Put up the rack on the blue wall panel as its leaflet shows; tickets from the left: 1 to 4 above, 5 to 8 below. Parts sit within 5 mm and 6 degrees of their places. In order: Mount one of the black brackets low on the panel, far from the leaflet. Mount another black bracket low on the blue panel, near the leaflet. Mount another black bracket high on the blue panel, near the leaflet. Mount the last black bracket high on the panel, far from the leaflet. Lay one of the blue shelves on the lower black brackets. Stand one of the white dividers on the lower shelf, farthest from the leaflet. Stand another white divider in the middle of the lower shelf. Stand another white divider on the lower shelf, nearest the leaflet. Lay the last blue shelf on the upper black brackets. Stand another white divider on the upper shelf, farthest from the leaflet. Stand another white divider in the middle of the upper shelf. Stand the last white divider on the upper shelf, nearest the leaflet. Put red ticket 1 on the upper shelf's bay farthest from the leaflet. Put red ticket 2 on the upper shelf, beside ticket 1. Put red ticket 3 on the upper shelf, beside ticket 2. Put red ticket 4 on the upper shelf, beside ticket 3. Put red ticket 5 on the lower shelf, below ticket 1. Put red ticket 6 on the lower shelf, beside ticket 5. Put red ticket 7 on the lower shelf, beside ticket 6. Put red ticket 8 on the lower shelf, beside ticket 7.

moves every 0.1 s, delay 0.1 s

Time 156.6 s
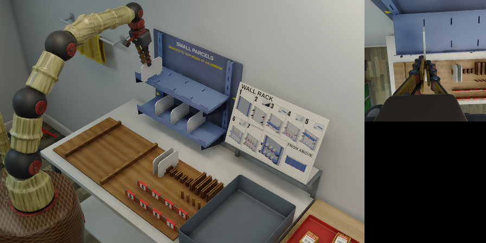C538 R462747687518597520575500433003e393678585

R526505528
R517511516
R508514505
R501509499
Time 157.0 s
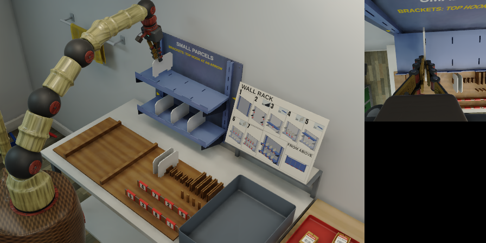C538 R473750700518596520575500433003e403692598

hold
R499498498
hold
hold
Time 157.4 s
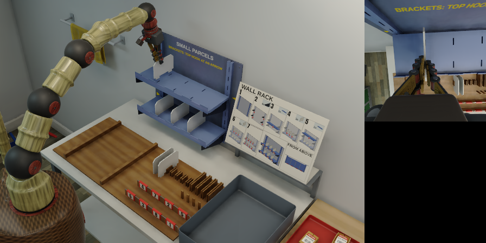C538 R474752700519596521575500433003e403692598

hold
R499501497
R499504497
R499506498
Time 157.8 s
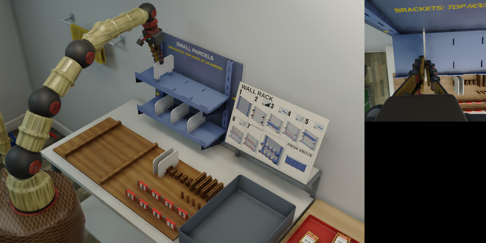C538 R474753700518596521575500433003e403692598

R500506498
R499507498
R499508498
R499507498
